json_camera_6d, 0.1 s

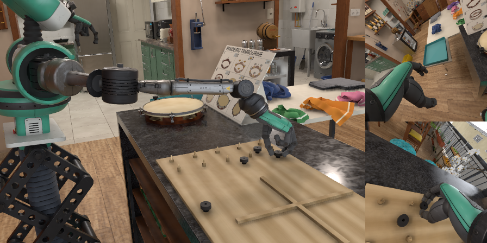R 279 87 1043, 7 95 31, 99 -3 -11, 21, tips 15 29 125, 24 65 125, 6 64 125, -10 40 66, -21 39 59. L -458 -380 1703, 9 95 31, -71 27 -64, 75, tips 15 -2 124, 24 -92 125, 7 -92 125, -10 -40 66, -21 -39 60. Base. Camera 444, -6 -95 -30
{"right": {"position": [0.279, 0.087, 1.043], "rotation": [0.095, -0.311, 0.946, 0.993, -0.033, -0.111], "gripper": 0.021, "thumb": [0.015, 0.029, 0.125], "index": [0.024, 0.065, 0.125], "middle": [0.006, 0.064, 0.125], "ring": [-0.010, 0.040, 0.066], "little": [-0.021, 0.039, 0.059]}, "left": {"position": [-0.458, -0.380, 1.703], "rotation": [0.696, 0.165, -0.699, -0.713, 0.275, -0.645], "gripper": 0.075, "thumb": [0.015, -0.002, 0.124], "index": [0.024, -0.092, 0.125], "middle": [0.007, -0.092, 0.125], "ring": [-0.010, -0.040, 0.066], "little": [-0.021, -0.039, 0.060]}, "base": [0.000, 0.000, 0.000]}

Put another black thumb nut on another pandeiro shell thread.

{"right": {"position": [0.279, 0.087, 1.043], "rotation": [0.095, -0.311, 0.946, 0.993, -0.033, -0.111], "gripper": 0.005, "thumb": [0.015, 0.030, 0.125], "index": [0.023, 0.065, 0.125], "middle": [0.006, 0.064, 0.124], "ring": [-0.010, 0.041, 0.066], "little": [-0.021, 0.039, 0.060]}, "left": {"position": [-0.458, -0.380, 1.703], "rotation": [0.696, 0.165, -0.699, -0.713, 0.275, -0.645], "gripper": 0.075, "thumb": [0.015, -0.002, 0.124], "index": [0.024, -0.091, 0.125], "middle": [0.007, -0.092, 0.125], "ring": [-0.010, -0.040, 0.066], "little": [-0.021, -0.039, 0.060]}, "base": [0.000, 0.000, 0.000]}
